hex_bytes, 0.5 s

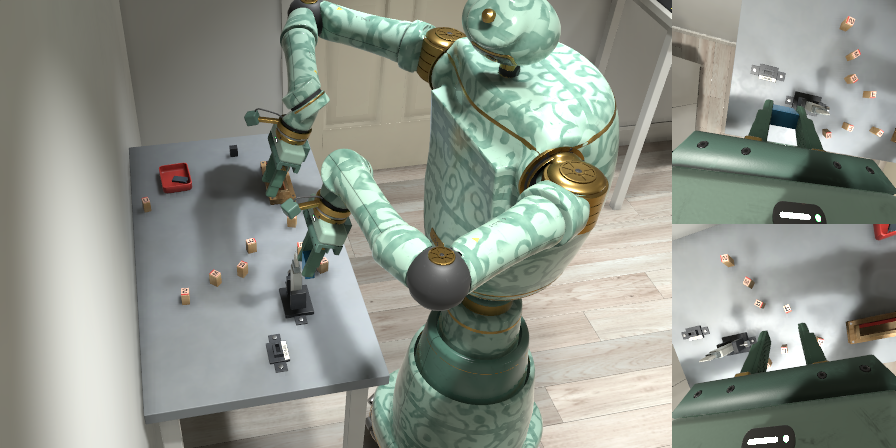R -102 1019 1297, -34 93 -8, -22 1 98, 40. L -20 1015 1059, -32 94 -7, -23 0 97, 31. Base. Camera 1205, 2 65 76, 100 -3 0

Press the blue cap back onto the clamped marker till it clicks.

8649D480380E7FE7FFA3B7F2BB8909800800800FCD800800800
